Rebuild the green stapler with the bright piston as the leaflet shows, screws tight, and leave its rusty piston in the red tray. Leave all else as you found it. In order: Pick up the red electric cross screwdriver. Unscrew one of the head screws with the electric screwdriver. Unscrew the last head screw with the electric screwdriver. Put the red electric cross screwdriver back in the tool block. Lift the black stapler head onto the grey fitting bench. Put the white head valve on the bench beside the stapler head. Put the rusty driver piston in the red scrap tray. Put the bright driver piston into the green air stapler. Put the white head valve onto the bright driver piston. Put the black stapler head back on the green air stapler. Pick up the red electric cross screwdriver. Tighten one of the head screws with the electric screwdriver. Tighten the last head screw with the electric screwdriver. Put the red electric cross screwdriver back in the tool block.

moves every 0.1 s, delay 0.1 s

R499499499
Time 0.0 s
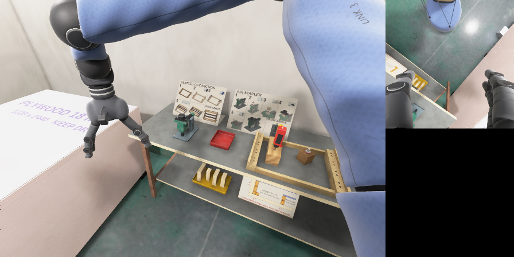C534 R443593359500600500402500480152t500408677i515590678m485590678e549481355 E488533

R499497499
R499492498e500495501
R499486498e499488501
R499479498e499482501
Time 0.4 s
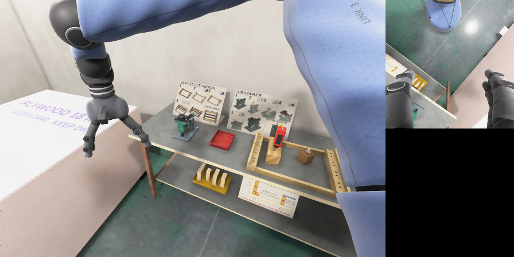C534 R443592359500600499402500481152t500408677i515590678m485590678e549481355 E488533

R499475498e500480500
R499474499e500479500
R499476499e500480501
R499478499e500481502
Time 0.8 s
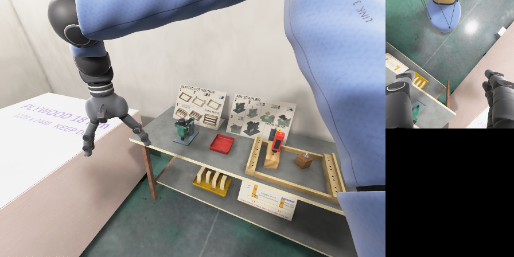C534 R443591359500600500402500481152t500408677i515590678m485590678e549481355 E488533

R499479499e500481502
R499478498e500480501
R499478498e500480501
R499479498e500481502
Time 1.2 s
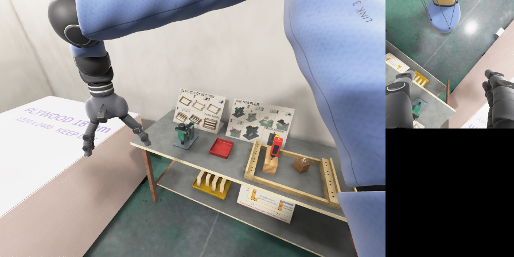C534 R443591359500600499402500481152t500408677i515590678m485590678e549481355 E488533

R499476499e500480501
R499477499e500481501
R499479498e500482502
R500479498e500481502
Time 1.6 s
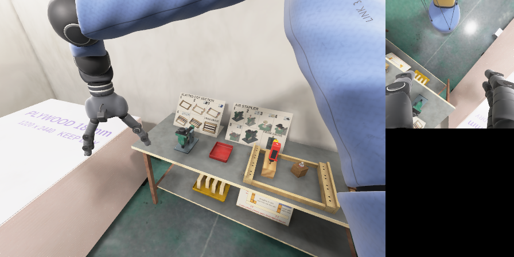C534 R443591359500600499402500481152t500408677i515590678m485590678e549481355 E488533

R499480498e499481502
R499485498e499484503
R499492498
R499497499
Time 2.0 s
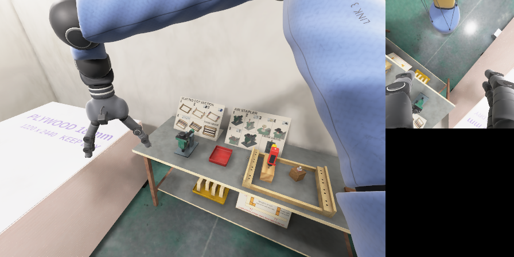C534 R443593359500600499402500481152t500408677i515590678m485590678e549481355 E488533

hold
hold
hold
hold
B501501499
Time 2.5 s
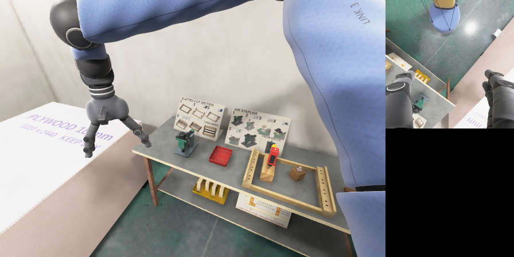C534 R443593359500600499402500481152t500408677i515590678m485590678e549480355 E488533

B505505496
B510510491
B516515486
B521519482
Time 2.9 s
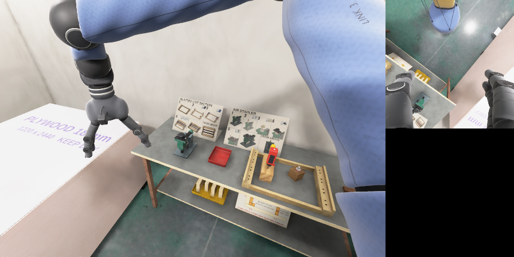C534 R442592359500600500402500481152t500408677i515590678m485590678e548481355 E488533

B525524477
B530528473
B535532469
B539536466
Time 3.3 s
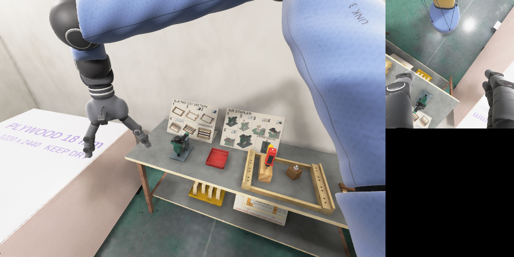C534 R442593359500600500402500480152t500408677i515590678m485590678e549481355 E488533

B542539463
B546542460
B549544458
B550546457
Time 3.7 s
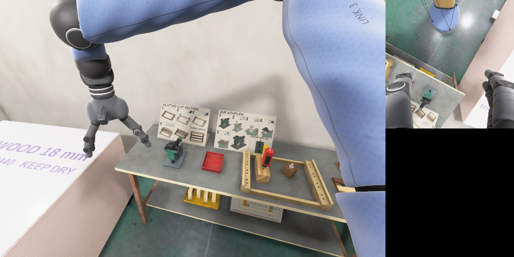C534 R442593359500600500402500481152t500408677i515590678m485590678e549481354 E488533

B551547455
B553548454
B554548453
B553548454
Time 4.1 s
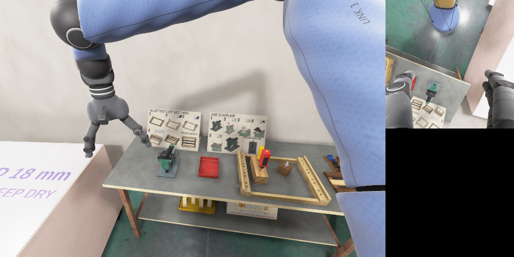C534 R443593359500600500402500480152t500408677i515590678m485590678e550481354 E488533

B553548454
B552546455
B549544457
B547543460
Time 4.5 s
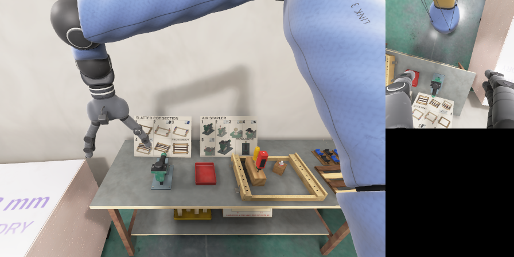C534 R443593359500600499402500481152t500408677i515590678m485590678e551481354 E488533

B545541461
B541538464
B537534467
B533530471
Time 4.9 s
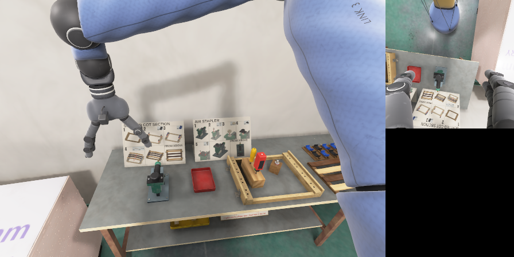C534 R443593359500600499402500481152t500408677i515590678m485590678e551480354 E488533

B529527475
B524523479
B519518483
B513512488
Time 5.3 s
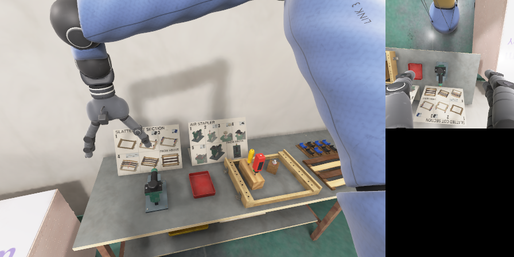C534 R443593359500600499402500481152t500408677i515590678m485590678e551480354 E488533

B508508493
hold
hold
hold
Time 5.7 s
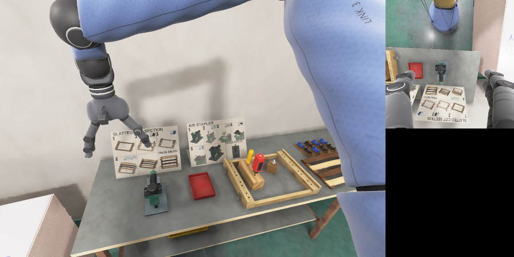C534 R443592358500600499402500481152t500408677i515590678m485590678e550480355 E488533

E497510
E491532
E484557
E481570
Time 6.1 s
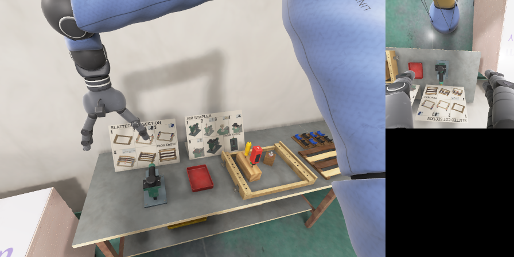C538 R440591358500600499402500479152t500408677i515590678m485590678e547479356 E487537

E483560
hold
hold
hold
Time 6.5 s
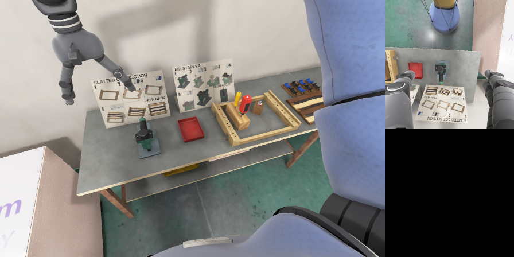C551 R432585356500600499404500473152t500408677i515590678m485590678e539473361 E484550

hold
hold
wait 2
R506501502t500508500i500492500m500492500
R515503507t500512500i500488500m500488500
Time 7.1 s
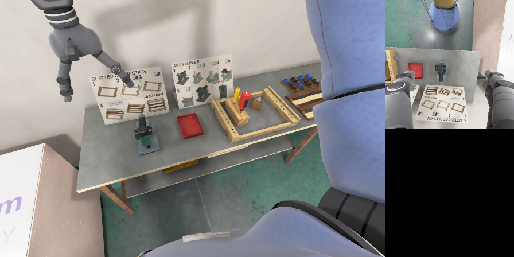C552 R432585356500600499404500472152t500409677i515590678m485590678e538473361 E483551

R527507513t500511500i500489500m500489500
R537510518t500508499i500490499m500490499e535508509
R543512522t500506499i500489499m500489499e540508508
R545513523t500506500i500489500m500489500e542509507
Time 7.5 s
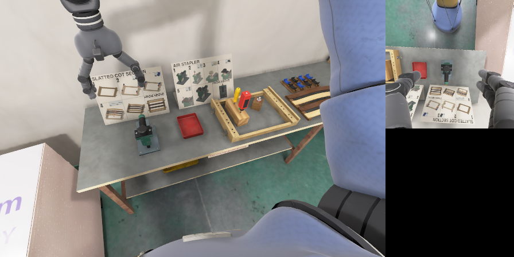C552 R445589363500600499404499472128t500423677i515574678m485574678e549475364 E483551

R545513523t500507500i500488500m500488500e542511507
R545513523t500508500i500488500m500488500e542511506
R545512523t500508500i500488500m500488500e542511504
R545513523500499499500t500508500i500488500m500488500e541512502
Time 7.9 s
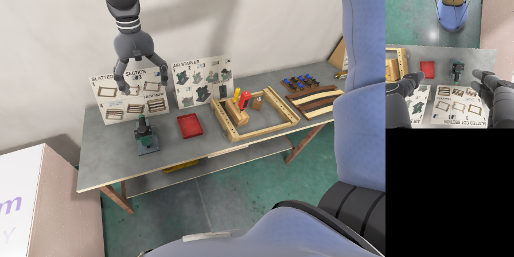C552 R464596373499600499404499472104t500432677i515559678m485559678e567479366 E483551

R545513523t500509500i500488500m500488500e541513501
R545513524t500509500i500488500m500488500e541512499
R546513523t500510500i500495500m500495500e540512498
R545513523501499499500t500509500i500495500m500495500e539513497
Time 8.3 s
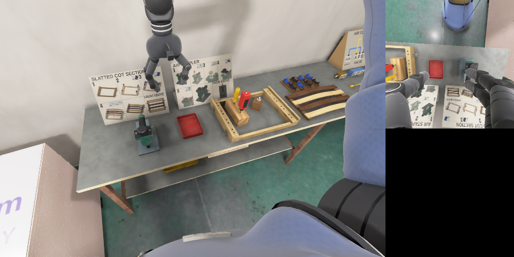C552 R484602384499600499404499471079t500443677i515544678m485544678e585484366 E483551

R545513523t500511500i500496500m500496500e538514496
R545513523t500512500i500496500m500496500e537514495
R545512524t500506499i500494499m500494499e536513494
R545512524t500502500i500499500m500499500e535514494
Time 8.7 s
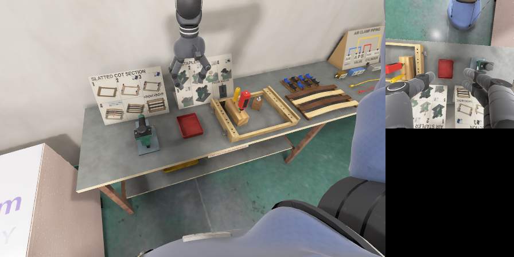C552 R504608394500600499404499470062t500456677i515540678m485540678e601489364 E483551

R545513523t500505500i500496500m500496500e534515493
R546513523501499499500t500502500i500501500m500501500e532515492
R546513524t500501500e530515492
R545512524i500502500m500502500e528514492
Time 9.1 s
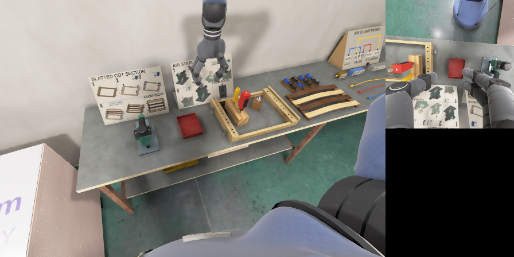C552 R524614405500600499405499469056t500460676i515538678m485538678e616495360 E483551

R545513523e527514492
R546513524e525515492
R545512524e524515492
R545512523501499500500e521514492
